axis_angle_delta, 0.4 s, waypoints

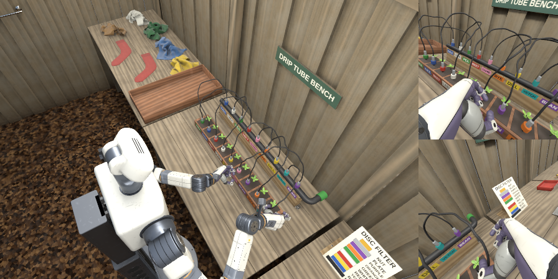R 570 -241 1042, 61 50 -62, 58 -81 -9, 37, tips 15 12 113, 15 83 114, 7 43 74, -10 40 66, -21 39 60. L 522 25 957, 64 -48 -60, -64 -76 -8, 12, tips 17 -28 107, 17 -65 108, 6 -44 75, -10 -40 66, -21 -39 60. Base. Camera 74 -513 2204, 29 53 -80, 87 -50 -1

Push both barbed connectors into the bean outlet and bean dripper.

right position: -5.9 -2.2 -2.4; rotation: -0.59 0.80 0.09 11.6; gripper: 3.8; thumb: 0.0 -0.1 0.0; index: 0.0 0.0 0.0; middle: 0.0 0.0 -0.1; little: 0.1 0.0 -0.1
left position: -1.8 0.9 0.6; rotation: 0.63 0.77 0.09 6.6; gripper: 1.2; thumb: 0.0 0.0 0.0; index: 0.0 0.0 0.0; middle: 0.0 0.0 0.0; ring: 0.0 0.0 0.0; little: -0.1 -0.1 -0.1
base: 0.0 0.0 0.0
